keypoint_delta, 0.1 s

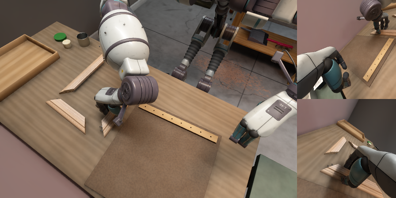R -127 611 346, -3 100 1, -83 -3 55, 31, tips 22 31 153, 29 81 155, 5 83 155. L 292 480 208, 1 100 1, 79 -1 62, 3, tips 24 -41 133, 27 -75 135, 9 -54 92. Base. Camera 640, 3 83 56, 100 -3 0

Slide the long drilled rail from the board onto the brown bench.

R495502501488500510513500494t500512498i500491498m500495499 L499501499505499503497499498t500501500i500500499m500500500 B500500500
